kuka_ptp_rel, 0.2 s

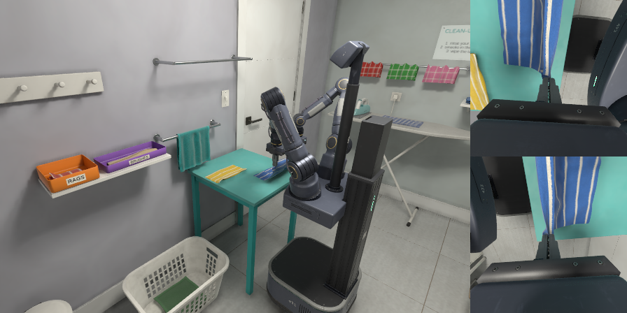R joints 23 15 37 130 -38 50 -49, 321 -187 133, 0 0 -100, 100 0 0, 2. L joints -19 29 20 121 -34 50 -26, 322 38 133, 0 0 -100, -100 0 0, 2. Torso joints 441. Base. Camera -467 1231 796, 62 -67 -40, -73 -68 1

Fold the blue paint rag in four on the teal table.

R: PTP_REL {A1 -0.59, A2 3.07, A3 -1.64, A4 -0.87, A5 -3.01, A6 -1.17, A7 2.05}
R: GRIP(2.8)
L: PTP_REL {A1 0.45, A2 2.65, A3 -1.10, A4 -1.28, A5 -1.64, A6 -1.31, A7 -0.47}
L: GRIP(2.4)
